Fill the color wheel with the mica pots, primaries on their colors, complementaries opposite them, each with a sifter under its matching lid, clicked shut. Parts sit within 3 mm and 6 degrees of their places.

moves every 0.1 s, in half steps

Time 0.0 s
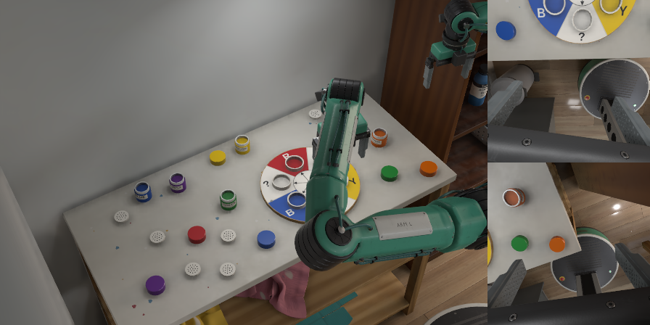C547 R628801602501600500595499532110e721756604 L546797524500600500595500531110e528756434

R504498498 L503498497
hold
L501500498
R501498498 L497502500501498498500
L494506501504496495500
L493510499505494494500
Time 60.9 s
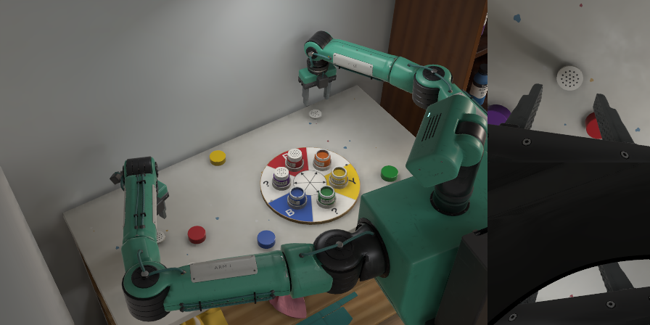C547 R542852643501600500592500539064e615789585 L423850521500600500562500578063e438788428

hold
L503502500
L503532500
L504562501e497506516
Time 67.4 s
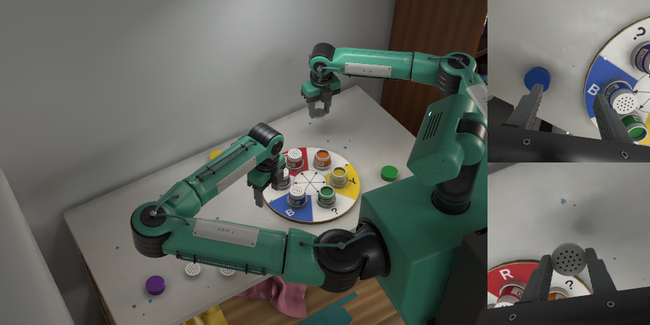C547 R542845617500600501593500538041e632783589 L499838531500600500562500578063e438781460

R505500390 L421498435
R506502389 L422498434
R505500393 L421498435
R504500410 L420502434
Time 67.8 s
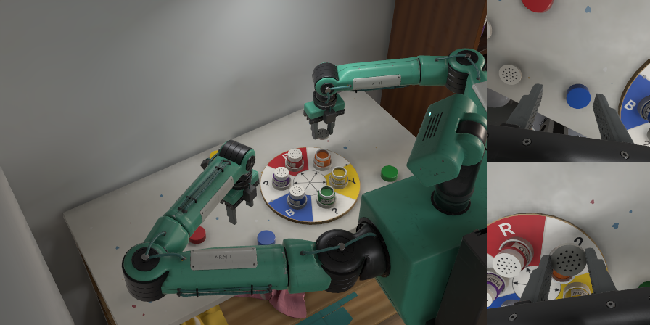C547 R543845594500600501593500538041e637781590 L481838517500600500562500578063e437784434

R502500432 L420508434
R502500460 L421516435
L423522437
L426530439
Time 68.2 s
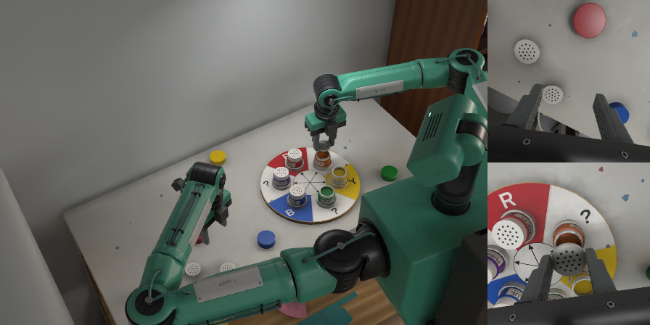C547 R543845584500600501593500538041e636781590 L463842504501600500562499578063e442788412

L430536443
L443536450
L458530463
L480516481
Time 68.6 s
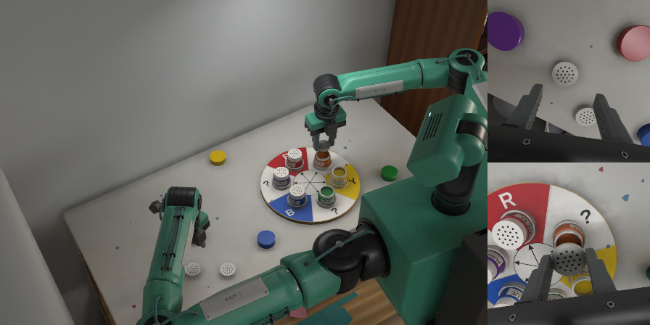C547 R543845585500600500593500538041e636781590 L450850494501600500562499578063e447790400

hold
hold
hold
hold
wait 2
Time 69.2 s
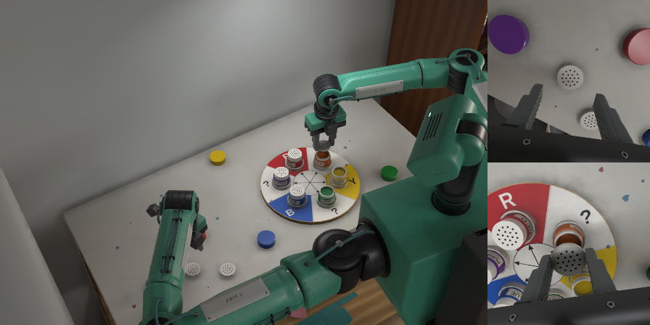C547 R543845585500600500593500538041e636781590 L450850493500600500562500578063e447790399

R502498501
hold
hold
hold
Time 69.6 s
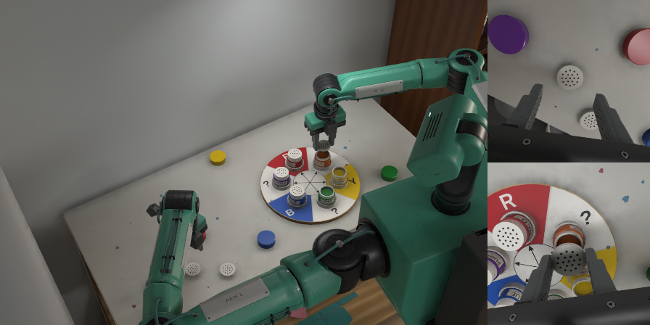C547 R543845585500600500593500538041e636781590 L450850493500600500562500578063e447790399

R501516498 L502518501
R503534500 L502538501
R503536500 L502554501
R503526500 L502556501
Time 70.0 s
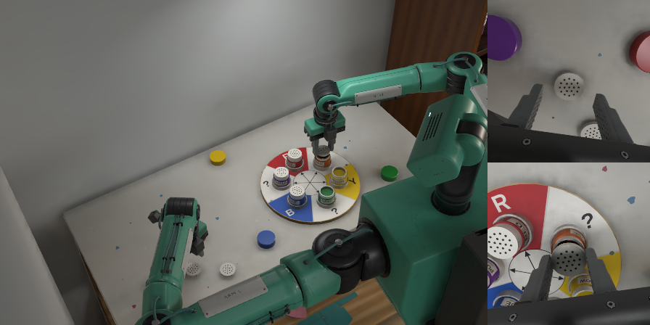C547 R543851585500600500593500538041e636784590 L449860494500600500562500578063e446789401

R503518500 L503544500
R504514498 L503528497
L503514497
R501502498
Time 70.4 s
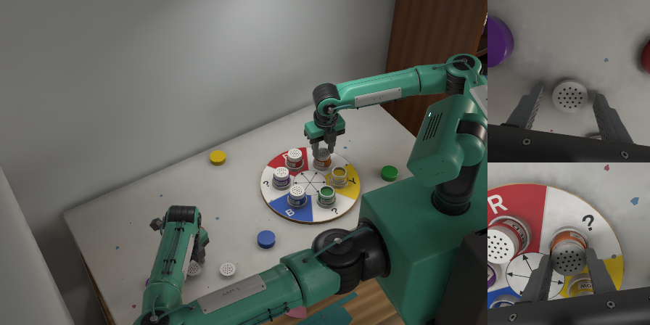C547 R543854585500600501593500538041e636786590 L450865493501600500562500578063e446789402

hold
L502498501
R503502500500500500523 L502498501499500502468
hold
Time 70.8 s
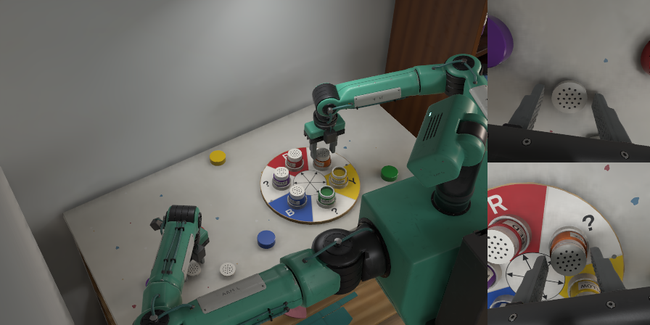C547 R543854585500600500593499538062e636786590 L450866493500600500562500578048e446789402

hold
hold
R504492498499500502506 L503492497
R504470498 L503466500
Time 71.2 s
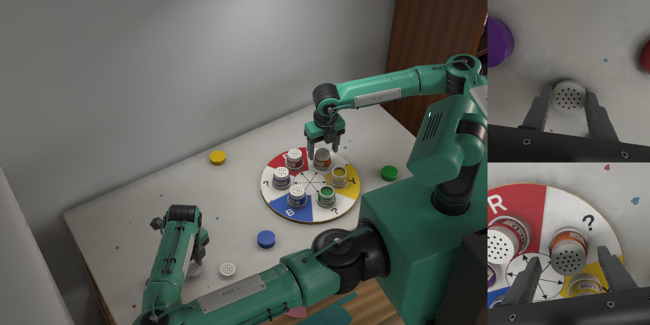C547 R543853585500600500593500538070e636786590 L449864493500600499562500578041e446789402

R510446498 L506436502e505504494
R536434494e532460503 L524416512e501504506
R566436492 L545412524501500498500e489502522
R592456492 L569432539
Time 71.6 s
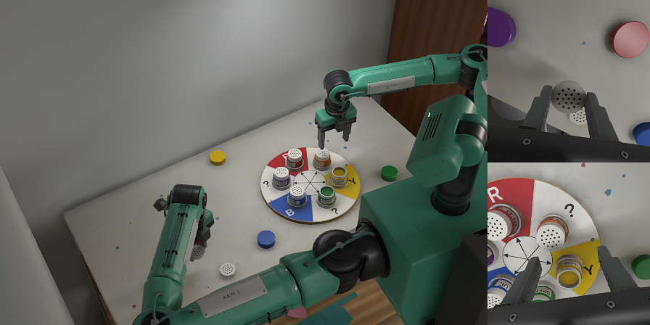C547 R552840584500600500593500538070e644778591 L456847497500600500562500579041e445790403

R601482490 L586460550
R604494490 L595480557
R604498490 L597494559
R605500488 L598500557e475484606
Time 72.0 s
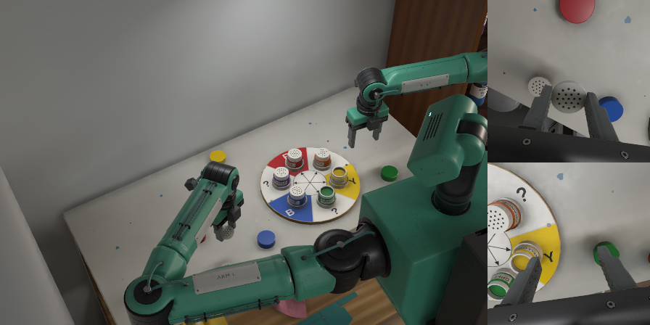C547 R571839582499600500593501538070e665778590 L473844507500600500562500579041e439788420

R605500488 L598500557e480478616
R605504488 L598498557
R605510488e599508470 L598498557
R603516488e596510465 L598498557
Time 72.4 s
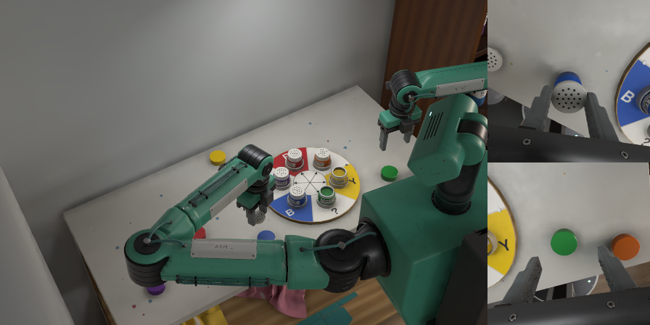C547 R597840580499600500593500538070e688779585 L497844521500600500562500579041e436783446

R601522490e597512458 L596498556
R599532490 L596498556
R591538490 L598498557
R574536491 L598498557
